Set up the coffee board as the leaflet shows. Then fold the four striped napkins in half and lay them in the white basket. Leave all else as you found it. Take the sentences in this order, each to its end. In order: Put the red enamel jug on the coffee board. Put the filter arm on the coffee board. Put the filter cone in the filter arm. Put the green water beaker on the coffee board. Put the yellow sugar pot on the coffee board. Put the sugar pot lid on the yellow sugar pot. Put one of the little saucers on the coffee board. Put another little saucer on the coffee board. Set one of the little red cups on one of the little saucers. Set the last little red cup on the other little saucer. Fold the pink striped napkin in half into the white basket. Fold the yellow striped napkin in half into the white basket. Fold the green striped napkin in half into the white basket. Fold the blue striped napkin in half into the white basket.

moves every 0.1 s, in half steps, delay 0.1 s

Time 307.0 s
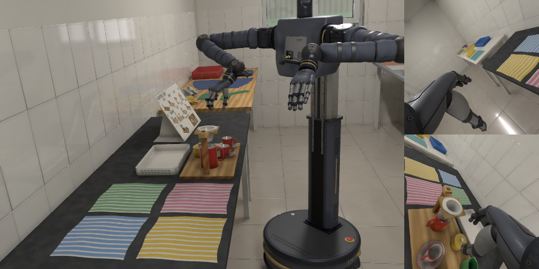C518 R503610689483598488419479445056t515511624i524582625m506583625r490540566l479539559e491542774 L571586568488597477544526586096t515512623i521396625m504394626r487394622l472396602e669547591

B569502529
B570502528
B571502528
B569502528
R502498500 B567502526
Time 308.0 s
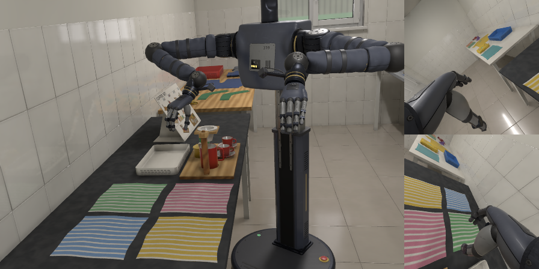C518 R465611622486598485430479431056t515511624i524582625m506583625r490540566l479539559e440542707 L554586516493597476527525593096t515512623i521396625m504394626r487394622l472396602e647547558

R503498505 B525501510
B516501506
hold
hold
L503498505
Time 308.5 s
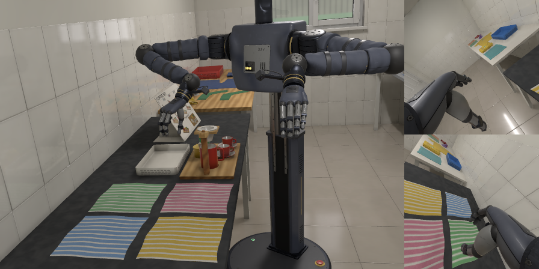C518 R460611612486598485432479430056t515511624i524582625m506583625r490540566l479539559e432542693 L552586508493597476525525594096t515512623i521396625m504394626r487394622l472396602e643547551

hold
hold
hold
hold
hold
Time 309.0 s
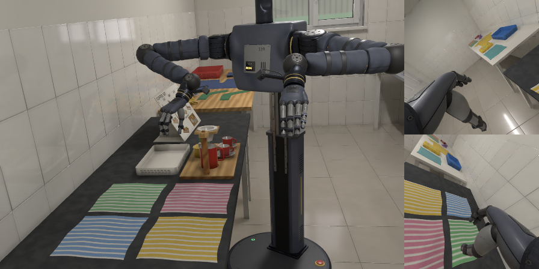C518 R460611612486598485432479430056t515511624i524582625m506583625r490540566l479539559e432542694 L553586508493597475525525594096t515512623i521396625m504394626r487394622l472396602e643547551

hold
B500500500 E508505
E527520
E547535
E553540
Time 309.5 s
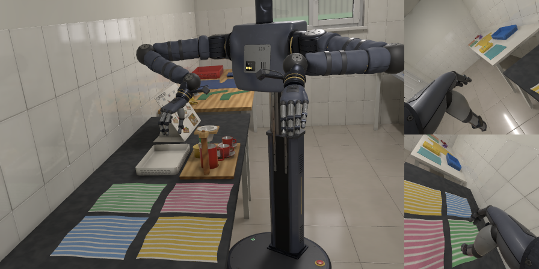C518 R460611612486598485432479430056t515511624i524582625m506583625r490540566l479539559e432542694 L553586508493597475525525594096t515512623i521396625m504394626r487394622l472396602e643547552

E540529
hold
hold
hold
hold
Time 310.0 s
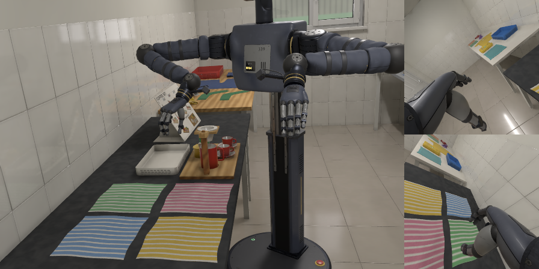C518 R460611612486598485432479430056t515511624i524582625m506583625r490540566l479539559e432542694 L553586508493597475525525594096t515512623i521396625m504394626r487394622l472396602e643547552

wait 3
Li501498500r500501500
Lm501500500r500521500l501508504
Li502499500m502500500r501553486l503536506
Li502499500r502561456l507560486
Lr502538448l506552459
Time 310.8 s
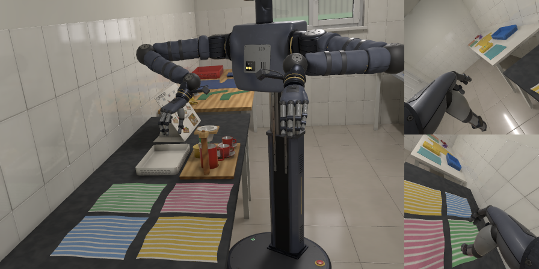C518 R460611612486598485432479430056t515511624i524582625m506583625r490540566l479539559e432542694 L553586508493597475525525594096t515512623i522394624m505394626r488436615l473423610e643547551

Lm501500500r502511462l507524455
Lr501501489l501503473
Lr500500498l500499490
Li500501500r500500498l500499497
R500502500500498500500 L497504505r500500498l500500498
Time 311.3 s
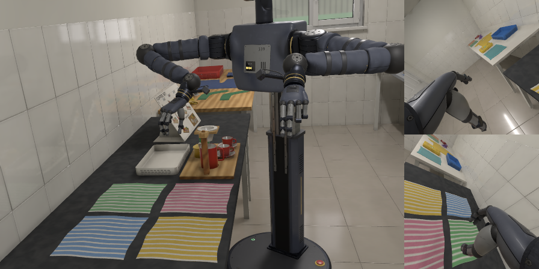C518 R460611612486598485432479430056t515511624i524582625m506583625r490540566l479539559e432542694 L553586508493597475525525594096t515512623i523394624m506394626r490460569l479461561e643547551

R498506499t500502500i500499500m500499500 L494508512t500498501i500501501m500502500r500500498l500500499
R497512496501494498500t500501500i500500501 L488518523502500501500
R497518494502490496500i500499500 L483526532504500500500t500497501i500503501m500503500
R497522494504488497500i500500501 L476532542504500500500
R495526493504486497500t500501500i500499500m500499500 L471538550504500500500t500496501i501502500m500503500
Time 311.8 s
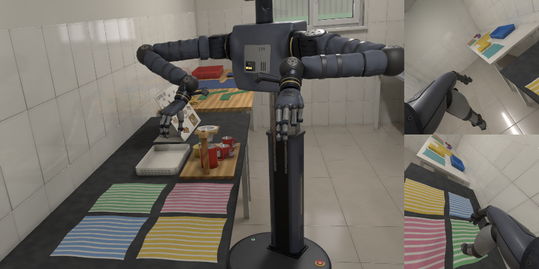C518 R460614611488598485436481426055t515512624i524581625m506582625r490540566l479539559e432543695 L550590514493597477525524594096t515510624i523399626m506396625r490460566l479461560e641549551

R493530492502484496500 L468544558504500500500t500495501i501499499m500501500
R493532492502484496500 L466546561504500500500t500489502i500501500m500505500r500499498l500500498
R494532490502482496500m500499500 L465548563506500501500t500498500i500498499m500504500r500499500l500501500
R495534488505482496500t500501500i500499500e501500498 L465550563506500501500t500499499i500497498m500505500r500500501l500500501e453526487
R494534490505482496500i500499500e500498496 L465550563504500500500m500503500l500500501e449532489
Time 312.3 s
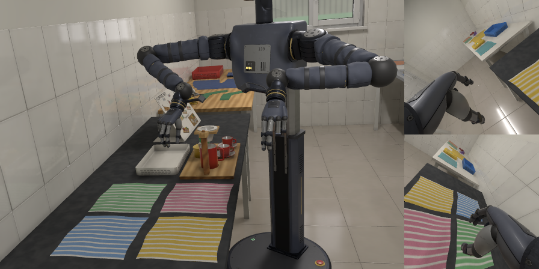C518 R459622609493599486447485416053t515513624i524580625m506581625r490540566l479539559e432545697 L541602530493598481524520595083t515502625i523405627m506402625r490459565l479461559e632556547

R493532487502482496500 L465548563504500500500t500498499i501500498m500504500e448534491
R494534490502482496500m500499500 L467550564507500499500t500495501i500495499r500500499
R494534490504482497500t500501500 L465548563506500501500t501485501i500501500m500508500r500500497l501500498
R494532490504482497500 L465548563506500501500t500497500i500502499m500503500r500500499l501500500
R495532488503482495500 L465550563506500501500t500500499i500507499m500504500r500500501
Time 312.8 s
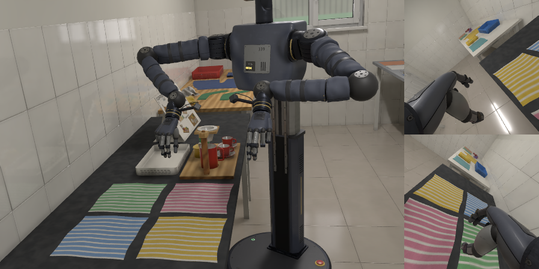C518 R457631606498599489462489408051t515514624i524579626m506580625r490540566l479539559e432545695 L532615547492599486524515596071t515493625i523404627m506409625r490460565l479461559e618566546

R495534488503482495500m500499500 L465550563504500500500t499503499i500506498l500500501
R494534490502482496500 L465548563504500500500t500494500i500497500m500505500r499500500e441542514
R492532489504482497500t500505500i500497500m500497500r500500499 L467548564506500501500t501481499i500502501m500511499r500500497l500500498e442538517
R492532489504482497500t499500500i500499500m500499500r499500500 L467548564506500501500t500497500i500504500m500504500r500500501l500499500
R495532488502484496500t500504500i500497500m500497500r500500499 L465548563506500501500i500508499r500500501l500500501
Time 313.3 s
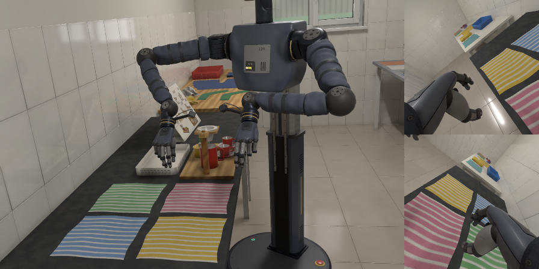C518 R455641603504600493479494402046t515517624i524578626m506577625r490540566l479539559e432547689 L521630565491599491524510597054t516483624i523411626m506419625r490460565l479461559e599580550

R495534488503484495500t500499500i500499500m500501500r500500501 L465550563506500501500t500501500i500496499m500501500l500500501
R496536491505484496500i500500499m500501500r501500500 L465550563504500500500t500491499i500497500m500506499r500500498l500500499
R494536490504484497500t500499500i500501500m500501500 L465548563504500500500t500497500i500505500m500503500r501500500l501500500e448536534
R497538494501488498500 L465548563506500501500i500506500r500500501e452534536
R498542495501490498500r499500500 L468550562506500501500t500495500i500502500m500503500r500499500l501500500e457534539
